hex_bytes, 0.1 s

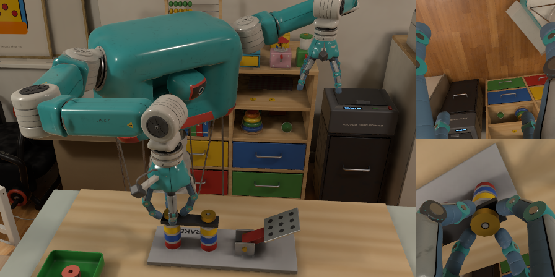R -84 579 712, 0 100 0, -19 0 98, 33, tips 0 -23 123, 24 0 123, 0 24 123, -24 0 123. L 311 502 1196, 0 100 0, -86 0 -52, 126, tips 0 73 123, 73 0 123, 0 -73 123, -73 0 123. Camera 684, -1 50 87, 100 2 0

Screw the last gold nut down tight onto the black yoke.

8008007FB8008025A4E448008188007EA8008008007E8800816800800800800800800800800000800800800800800800800800800800800800
